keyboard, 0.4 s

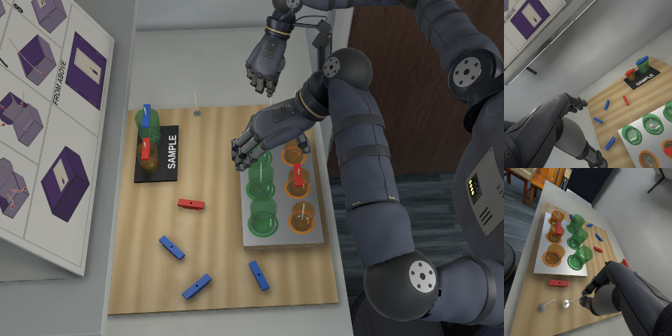R 39 1012 954, 0 100 0, -49 0 -87, 0, tips 15 37 125, 17 51 126, 6 44 73, -10 40 65, -22 39 59. L 32 796 607, 0 100 0, 100 0 10, 96, tips 15 12 123, 21 -106 124, 4 -106 125, -13 -107 122, -28 -104 102. Camera 1140, 0 81 58, 100 0 0

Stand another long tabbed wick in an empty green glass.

R> a7 r72 s30
